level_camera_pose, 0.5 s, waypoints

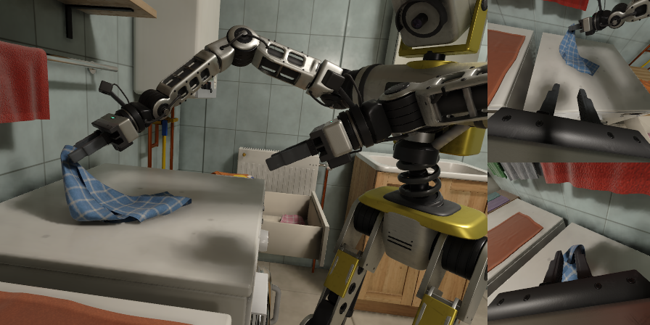R -338 145 609, -63 51 -59, -69 0 73, 22. L 65 104 507, -83 50 25, 29 0 96, 35. Base. Camera 1120, 2 22 98, 100 -8 0
R416536402437551441431500573022 L516526377417550525529500596035 B500500500

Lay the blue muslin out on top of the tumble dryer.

R423527411441560447433500574025
